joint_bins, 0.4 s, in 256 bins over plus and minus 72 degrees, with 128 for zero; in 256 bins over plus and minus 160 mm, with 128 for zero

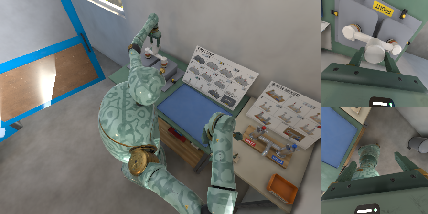R joints 128 48 -88 120 -104 125 -148, 366 -189 381, 0 0 -100, 0 -100 0, 110. L joints 125 103 -86 59 127 -146 -120, 197 774 280, 0 1 -100, -76 65 0, 57. Torso joints 308. Base. Camera 141 -413 1067, 4 56 -83, 99 -10 -3

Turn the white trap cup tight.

128 128 128 128 128 128 128 255 129 128 127 129 128 127 106 121 128 128 128 128
